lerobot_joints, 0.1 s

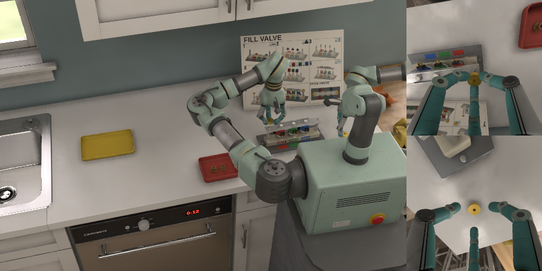R joints 109 41 -116 114 -107 85 -85, 453 -201 41, 0 0 -100, 62 -78 0, 60, tips 0 -37 147, 33 19 147, -33 19 146. L joints 89 27 -71 107 -138 138 144, 456 105 134, -1 0 -100, -45 89 0, 21, tips 0 19 146, 16 -9 146, -16 -9 147. Torso joints 371. Base. Camera -814 535 1312, 72 -10 -69, -16 -99 -2
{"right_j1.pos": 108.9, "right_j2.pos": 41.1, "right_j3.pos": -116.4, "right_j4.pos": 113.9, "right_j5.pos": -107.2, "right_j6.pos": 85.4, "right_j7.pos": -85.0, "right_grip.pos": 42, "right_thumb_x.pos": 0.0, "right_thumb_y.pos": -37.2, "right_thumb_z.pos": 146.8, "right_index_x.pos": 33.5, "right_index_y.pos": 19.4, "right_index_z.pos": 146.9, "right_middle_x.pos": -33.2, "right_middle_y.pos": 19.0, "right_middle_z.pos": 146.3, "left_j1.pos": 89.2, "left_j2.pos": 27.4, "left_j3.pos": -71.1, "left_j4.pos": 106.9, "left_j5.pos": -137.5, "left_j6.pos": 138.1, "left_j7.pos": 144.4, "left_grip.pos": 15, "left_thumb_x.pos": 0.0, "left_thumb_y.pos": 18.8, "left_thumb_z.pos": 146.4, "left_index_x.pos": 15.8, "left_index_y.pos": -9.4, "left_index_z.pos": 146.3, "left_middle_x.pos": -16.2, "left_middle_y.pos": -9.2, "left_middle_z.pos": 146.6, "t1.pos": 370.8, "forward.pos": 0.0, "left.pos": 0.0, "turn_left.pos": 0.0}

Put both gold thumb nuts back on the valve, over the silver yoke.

{"right_j1.pos": 108.6, "right_j2.pos": 41.0, "right_j3.pos": -116.5, "right_j4.pos": 113.9, "right_j5.pos": -107.4, "right_j6.pos": 85.2, "right_j7.pos": -84.8, "right_grip.pos": 29, "right_thumb_x.pos": 0.0, "right_thumb_y.pos": -30.2, "right_thumb_z.pos": 146.8, "right_index_x.pos": 23.5, "right_index_y.pos": 13.5, "right_index_z.pos": 146.9, "right_middle_x.pos": -23.2, "right_middle_y.pos": 14.0, "right_middle_z.pos": 146.3, "left_j1.pos": 89.2, "left_j2.pos": 27.4, "left_j3.pos": -71.1, "left_j4.pos": 106.9, "left_j5.pos": -137.5, "left_j6.pos": 138.1, "left_j7.pos": 144.4, "left_grip.pos": 5, "left_thumb_x.pos": 0.0, "left_thumb_y.pos": 7.1, "left_thumb_z.pos": 141.6, "left_index_x.pos": 2.7, "left_index_y.pos": -0.5, "left_index_z.pos": 139.2, "left_middle_x.pos": -1.9, "left_middle_y.pos": 0.4, "left_middle_z.pos": 138.6, "t1.pos": 370.8, "forward.pos": 0.1, "left.pos": 0.1, "turn_left.pos": 0.0}
